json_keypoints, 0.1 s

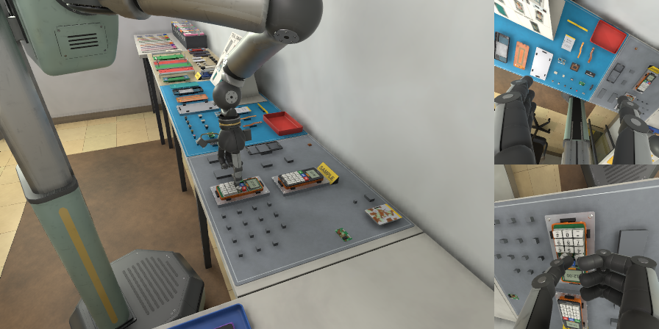R 308 -321 54, -7 -19 -98, 33 92 -21, 8, tips 0 -14 150, 23 11 108, 0 11 108, -23 11 108. L 595 52 430, 0 0 -100, 0 -100 0, 126, tips 0 76 145, 23 -74 147, 0 -74 147, -23 -74 147. Base. Camera -112 -866 557, 54 63 -56, 76 -65 0
{"right": {"points": [316.0, -297.4, 171.4, 303.0, -333.7, 56.9, 312.4, -307.8, 51.1], "thumb": [0.0, -14.5, 150.4], "index": [23.0, 10.6, 108.2], "middle": [0.0, 11.4, 108.1], "ring": [-23.0, 11.1, 108.2]}, "left": {"points": [595.7, 52.0, 549.6, 595.5, -20.9, 429.5, 595.4, 125.2, 429.7], "thumb": [0.0, 75.7, 144.9], "index": [23.0, -74.0, 146.6], "middle": [0.0, -74.0, 146.6], "ring": [-23.0, -74.0, 146.6]}, "base": [0.0, 0.0, 0.000]}

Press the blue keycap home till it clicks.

{"right": {"points": [322.5, -329.1, 176.5, 316.8, -346.5, 57.5, 323.6, -327.7, 56.1], "thumb": [0.0, -0.5, 145.4], "index": [23.0, 10.7, 108.1], "middle": [0.0, 11.3, 108.0], "ring": [-23.0, 11.0, 107.8]}, "left": {"points": [595.1, 50.9, 549.6, 594.9, -22.0, 429.5, 594.9, 124.1, 429.6]}, "base": [0.1, 0.2, 0.000]}
